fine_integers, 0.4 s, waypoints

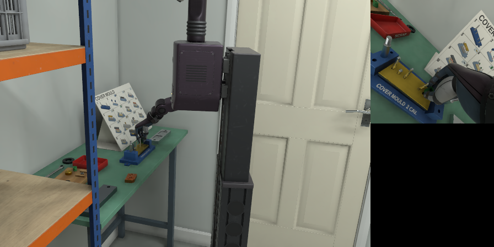R 291 -429 68, 1 -1 -100, 97 -26 2, 9, tips 13 27 105, 17 48 105, 4 49 105, -10 42 102, -24 45 92. Base. Camera 63 1199 663, 1 -96 -30, -100 -2 4
29085,-42882,6770,24792,19045,77,902,1316,2693,10456,1738,4838,10523,389,4872,10528,-1048,4208,10227,-2352,4454,9198,0,0,0

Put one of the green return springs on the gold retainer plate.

29169,-42881,5209,24798,19036,94,0,1285,3315,10282,1699,4572,10454,404,4520,10377,-1044,4188,10221,-2344,4450,9198,-19,6,2
